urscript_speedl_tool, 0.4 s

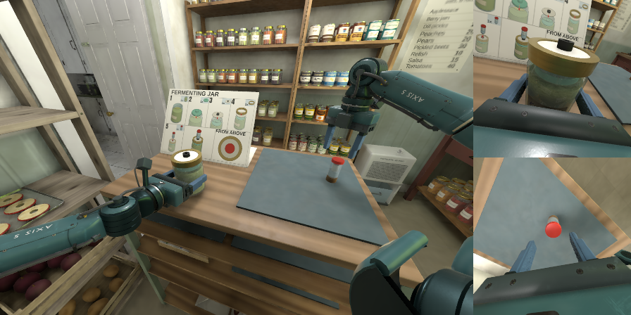R 315 216 437, -2 100 0, 55 1 -84, 66. L -145 290 408, 41 15 90, 91 0 -42, 87. Base. Head -24 29. Camera 344, 0 49 87, 100 0 0

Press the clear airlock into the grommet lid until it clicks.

speedl(in_tool([0.022, 0.013, 0.003, 0.00, 0.01, -0.03]), a=5) # right
rq_move(101) # right
speedl(in_tool([0.000, 0.000, 0.000, 0.00, 0.00, 0.00]), a=5) # left
rq_move(77) # left
set_base([0.000, 0.000, 0.000])
set_head([0.00, 0.00])
